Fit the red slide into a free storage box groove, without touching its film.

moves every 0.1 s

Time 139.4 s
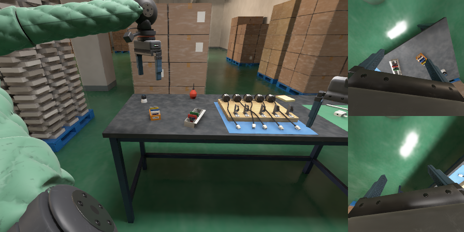C527 R601555332500600500432500573110e668551239 L475538410500600500432500573110e366505351

R500499498 L500498498500500500488
L503501501500499500500
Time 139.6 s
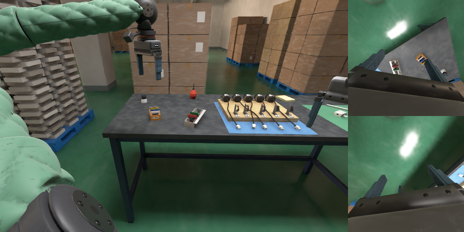C527 R601555332500600500432500573110e668551239 L476538410500600500432500573107e366505351

L508505505500498500480
L516510509500497500500
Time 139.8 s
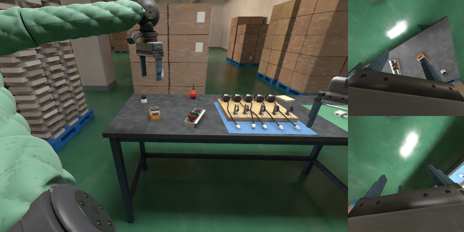C526 R601555332500600500432500573110e668552239 L478540412500600500430500572087e367504352

L523515513500496500488
L528519517500495500500
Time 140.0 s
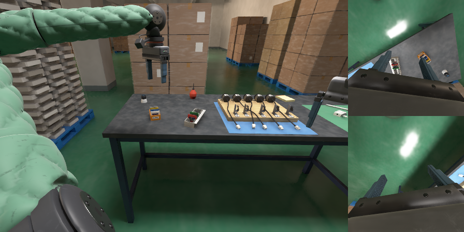C526 R601555332500600500432500573110e668552239 L482543414500600499429500570075e371503356

L531521520501494500500
R500498498 L534524521501493499489
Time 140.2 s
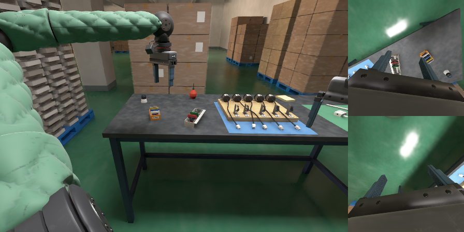C527 R601555332500600500432500573110e668551239 L489548419499600499426500567075e377500360

L535526521501493499500
L534527522501493499500e541483522
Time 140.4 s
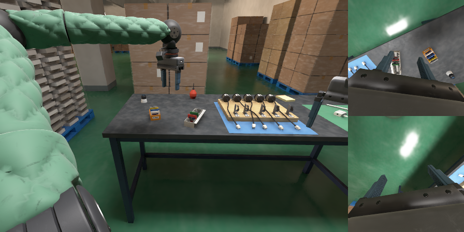C527 R601555332500600500432500573110e668551239 L498555425499600500421500562064e384497365

L535528522501493499500
L534528521501493499500
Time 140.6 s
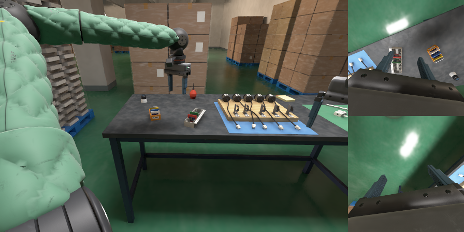C527 R601555332500600500432500573110e668551239 L506562430500600500418500557064e392493368

L533530521501493500500
L531532520501493500500
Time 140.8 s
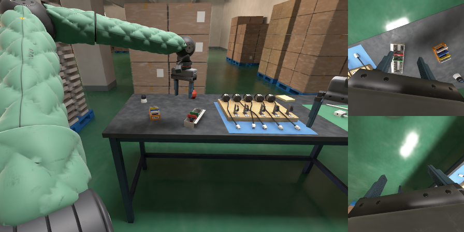C527 R601555332500600500432500573110e668551239 L513569435499600500415499553064e401491373

L529533518500493499500
L524532515500494499500
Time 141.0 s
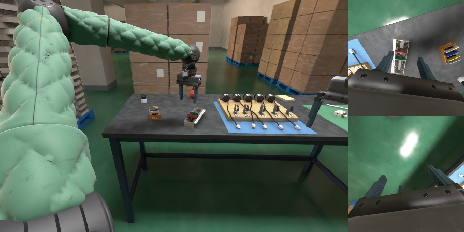C527 R601555332500600500432500573110e667551238 L519577439499600499413500549064e409491377

L518530511501495499500
L512524506501495499500
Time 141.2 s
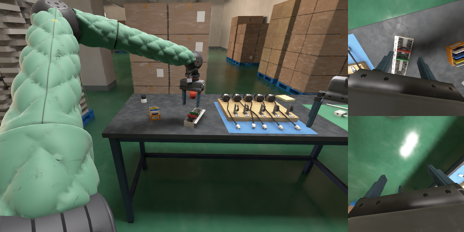C527 R601555332500600500432500573110e667551238 L522584441499600499411500545064e415491380

L505517502
L502509500501498499500
